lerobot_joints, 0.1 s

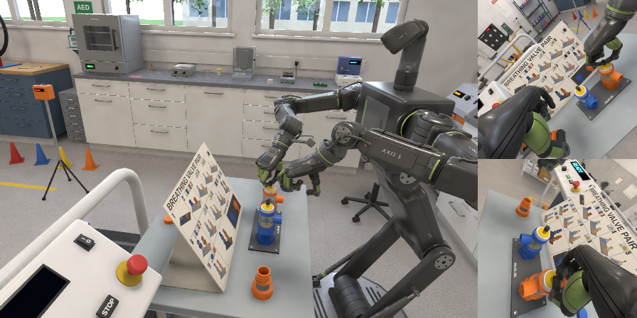R joints 75 22 -84 108 -132 69 -131, 453 50 146, 2 0 -100, 77 64 1, 2, tips 18 34 106, 19 58 108, 7 44 64, -10 42 57, -22 41 52. L joints 97 79 -89 127 80 -62 27, 417 263 242, 0 0 -100, -91 42 1, 27, tips 16 -18 106, 17 -76 107, 6 -44 74, -10 -40 66, -22 -39 60. Torso joints 462. Base. Camera 648 983 692, -8 -90 -43, -100 8 3
{"right_j1.pos": 74.7, "right_j2.pos": 22.1, "right_j3.pos": -84.0, "right_j4.pos": 108.3, "right_j5.pos": -131.6, "right_j6.pos": 68.6, "right_j7.pos": -130.7, "right_grip.pos": 2, "right_thumb_x.pos": 18.0, "right_thumb_y.pos": 34.1, "right_thumb_z.pos": 105.7, "right_index_x.pos": 18.7, "right_index_y.pos": 57.8, "right_index_z.pos": 107.6, "right_middle_x.pos": 6.7, "right_middle_y.pos": 44.3, "right_middle_z.pos": 64.2, "right_ring_x.pos": -10.4, "right_ring_y.pos": 42.2, "right_ring_z.pos": 57.4, "right_little_x.pos": -21.7, "right_little_y.pos": 40.8, "right_little_z.pos": 52.0, "left_j1.pos": 97.0, "left_j2.pos": 78.5, "left_j3.pos": -89.2, "left_j4.pos": 127.5, "left_j5.pos": 79.5, "left_j6.pos": -62.0, "left_j7.pos": 27.4, "left_grip.pos": 28, "left_thumb_x.pos": 16.4, "left_thumb_y.pos": -17.9, "left_thumb_z.pos": 106.3, "left_index_x.pos": 16.7, "left_index_y.pos": -75.9, "left_index_z.pos": 107.3, "left_middle_x.pos": 6.3, "left_middle_y.pos": -43.6, "left_middle_z.pos": 73.9, "left_ring_x.pos": -10.0, "left_ring_y.pos": -40.5, "left_ring_z.pos": 65.9, "left_little_x.pos": -21.5, "left_little_y.pos": -39.4, "left_little_z.pos": 59.6, "t1.pos": 461.7, "forward.pos": 0.0, "left.pos": 0.0, "turn_left.pos": 0.0}

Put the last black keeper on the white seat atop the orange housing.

{"right_j1.pos": 74.7, "right_j2.pos": 22.1, "right_j3.pos": -84.0, "right_j4.pos": 108.3, "right_j5.pos": -131.7, "right_j6.pos": 68.6, "right_j7.pos": -130.7, "right_grip.pos": 0, "right_thumb_x.pos": 18.0, "right_thumb_y.pos": 34.1, "right_thumb_z.pos": 104.7, "right_index_x.pos": 18.7, "right_index_y.pos": 56.8, "right_index_z.pos": 107.6, "right_middle_x.pos": 6.7, "right_middle_y.pos": 44.5, "right_middle_z.pos": 64.8, "right_ring_x.pos": -10.6, "right_ring_y.pos": 42.5, "right_ring_z.pos": 57.3, "right_little_x.pos": -21.4, "right_little_y.pos": 40.8, "right_little_z.pos": 52.0, "left_j1.pos": 97.0, "left_j2.pos": 78.5, "left_j3.pos": -89.2, "left_j4.pos": 127.5, "left_j5.pos": 79.5, "left_j6.pos": -62.0, "left_j7.pos": 27.4, "left_grip.pos": 28, "left_thumb_x.pos": 16.4, "left_thumb_y.pos": -17.8, "left_thumb_z.pos": 106.3, "left_index_x.pos": 16.9, "left_index_y.pos": -75.6, "left_index_z.pos": 107.2, "left_middle_x.pos": 6.3, "left_middle_y.pos": -43.8, "left_middle_z.pos": 73.6, "left_ring_x.pos": -10.3, "left_ring_y.pos": -39.9, "left_ring_z.pos": 65.7, "left_little_x.pos": -21.3, "left_little_y.pos": -39.4, "left_little_z.pos": 59.7, "t1.pos": 461.7, "forward.pos": 0.1, "left.pos": 0.0, "turn_left.pos": 0.0}
